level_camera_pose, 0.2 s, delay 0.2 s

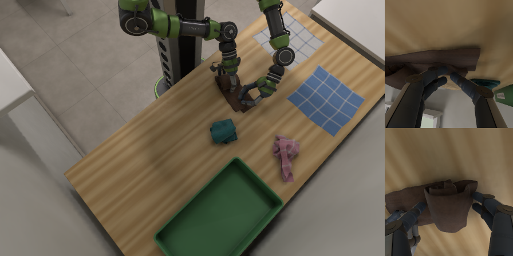R 164 943 561, 4 99 -10, -36 10 93, 89, tips 0 -54 145, 12 53 147, -12 53 147. L 233 944 467, -68 71 -18, 26 0 -97, 4, tips 0 11 146, 12 -10 147, -12 -10 147. Base. Camera 1750, 1 94 33, 100 -1 0
R541736390504599490464510593089t500500500i500500500m500500500 L558736367432571482526500403004t500500500i500500500m500500500 B500500500

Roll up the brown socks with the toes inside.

R541736390504599490464511592090 L558737367432571482526500403004t500501500
